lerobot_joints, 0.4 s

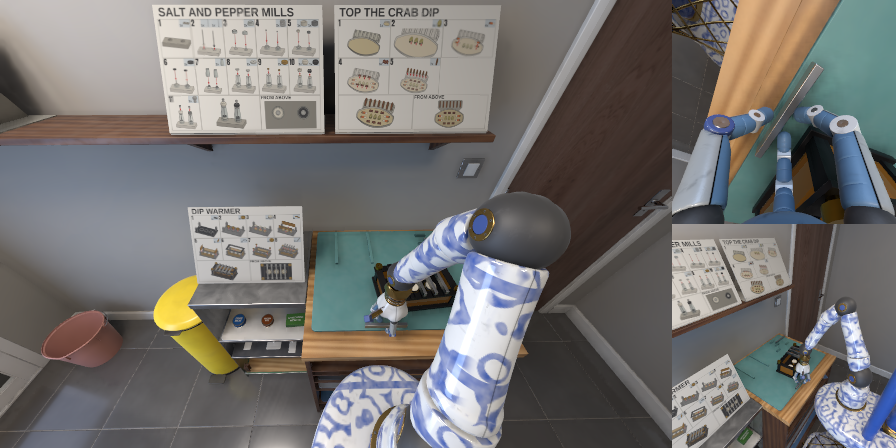R joints 29 26 27 137 -31 22 25, 369 -23 31, 0 0 -100, 100 -1 0, 28, tips 0 -23 146, 19 11 146, -19 11 147. Torso joints 581. Base. Camera 25 150 754, 76 -1 -65, -2 -100 0
{"j1.pos": 29.1, "j2.pos": 26.1, "j3.pos": 27.1, "j4.pos": 136.9, "j5.pos": -30.9, "j6.pos": 22.5, "j7.pos": 24.9, "grip.pos": 20, "thumb_x.pos": 0.0, "thumb_y.pos": -22.5, "thumb_z.pos": 146.2, "index_x.pos": 19.0, "index_y.pos": 10.6, "index_z.pos": 146.4, "middle_x.pos": -19.3, "middle_y.pos": 11.3, "middle_z.pos": 146.7, "t1.pos": 581.2, "forward.pos": 0.0, "left.pos": 0.0, "turn_left.pos": 0.0}

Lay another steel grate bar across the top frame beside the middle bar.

{"j1.pos": 29.1, "j2.pos": 26.1, "j3.pos": 27.1, "j4.pos": 136.9, "j5.pos": -30.9, "j6.pos": 22.4, "j7.pos": 24.9, "grip.pos": 10, "thumb_x.pos": 0.0, "thumb_y.pos": -15.4, "thumb_z.pos": 146.2, "index_x.pos": 12.1, "index_y.pos": 7.1, "index_z.pos": 146.4, "middle_x.pos": -11.4, "middle_y.pos": 7.2, "middle_z.pos": 146.7, "t1.pos": 581.2, "forward.pos": 0.1, "left.pos": -0.1, "turn_left.pos": 0.0}
